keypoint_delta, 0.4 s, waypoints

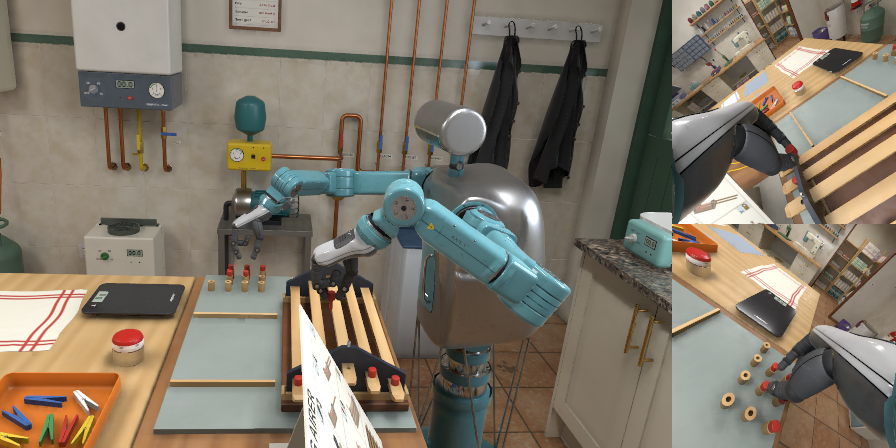R -210 555 1402, 1 98 -17, -100 0 -8, 12, tips 15 28 125, 15 65 126, 7 43 74. L 18 429 915, -1 98 18, 100 0 8, 4, tips 15 -33 124, 16 -60 126, 7 -44 70. Base. Camera 1516, 2 31 95, 100 -6 0

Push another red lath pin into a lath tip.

R500499500495499500504499500t500499500i500500500m500500500 L533558453496500501505500502t500498500i500502500m500500502 B500500500
